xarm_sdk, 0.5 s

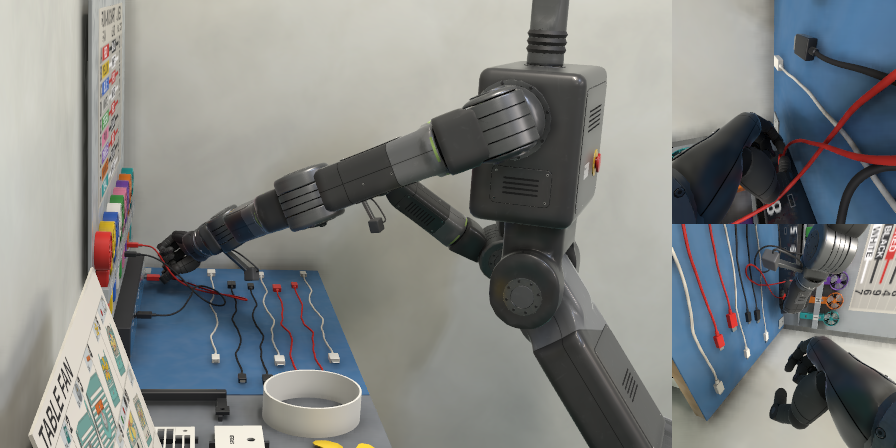R 493 -154 120, 54 -54 -64, 71 71 0, 14, tips 17 26 107, 17 68 108, 6 43 74, -10 41 66, -21 39 59. L 706 50 19, 68 35 -64, -45 89 0, 0, tips 18 -38 106, 19 -57 108, 6 -44 74, -10 -40 66, -21 -39 59. Base. Camera -297 1675 601, 35 -91 -23, -93 -37 6
right.set_servo_cartesian([492.7, -154.3, 119.5, -180.0, 50.0, 135.0])
right.set_gripper_position(127)
right.move_thumb(17.0, 25.9, 106.9)
right.move_index(17.1, 67.6, 107.8)
right.move_middle(6.1, 43.0, 73.9)
right.move_ring(-9.7, 40.5, 66.0)
right.move_little(-21.1, 39.4, 59.4)
left.set_servo_cartesian([706.5, 50.0, 18.9, 179.8, 50.0, -153.1])
left.set_gripper_position(0)
left.move_thumb(17.7, -37.6, 106.4)
left.move_index(18.9, -56.8, 108.2)
left.move_middle(6.4, -43.7, 74.2)
left.move_ring(-9.7, -40.4, 66.1)
left.move_little(-20.9, -39.4, 59.5)
base.move(0.0, 0.0, 0.0)

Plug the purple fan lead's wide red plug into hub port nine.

right.set_servo_cartesian([492.0, -154.9, 119.8, -180.0, 50.0, 135.0])
right.move_thumb(16.9, 25.3, 106.9)
right.move_index(17.3, 67.8, 108.1)
right.move_middle(6.3, 43.1, 73.6)
right.move_little(-21.7, 39.4, 58.7)
left.set_servo_cartesian([715.4, 59.1, 21.9, 179.8, 50.0, -153.2])
left.set_gripper_position(3)
left.move_thumb(16.4, -37.8, 106.7)
left.move_index(18.9, -56.1, 108.2)
left.move_middle(6.4, -43.7, 74.9)
left.move_ring(-9.8, -40.4, 66.7)
left.move_little(-20.6, -39.4, 59.5)
base.move(-0.2, -0.1, 0.0)
